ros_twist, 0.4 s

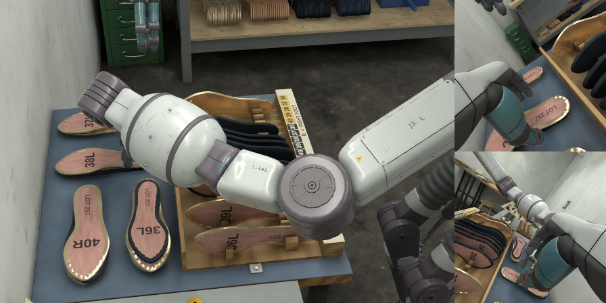R 724 -218 215, 0 42 -91, 0 91 42, 36, tips 21 29 153, 30 86 155, 5 87 155. L 790 -63 47, 1 -4 -100, 1 100 -4, 73, tips 21 -11 153, 30 -105 155, 5 -105 154. Base. Camera 712 1062 993, -10 -75 -66, -99 12 1

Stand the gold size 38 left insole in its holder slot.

right_twist: {linear: {x: 0.000, y: 0.000, z: 0.000}, angular: {x: 0.00, y: 0.00, z: 0.00}}
right_gripper: {position: 0.036}
right_thumb: {thumb_x: 0.000, thumb_y: 0.000, thumb_z: 0.000}
right_index: {index_x: 0.000, index_y: 0.000, index_z: 0.000}
right_middle: {middle_x: 0.000, middle_y: 0.000, middle_z: 0.000}
left_twist: {linear: {x: -0.001, y: -0.003, z: -0.067}, angular: {x: 0.00, y: 0.00, z: 0.00}}
left_gripper: {position: 0.062}
left_thumb: {thumb_x: 0.000, thumb_y: -0.016, thumb_z: 0.000}
left_index: {index_x: 0.000, index_y: 0.013, index_z: 0.000}
left_middle: {middle_x: 0.000, middle_y: 0.011, middle_z: 0.000}
cmd_vel: {linear: {x: 0.000, y: 0.000}, angular: {z: 0.000}}
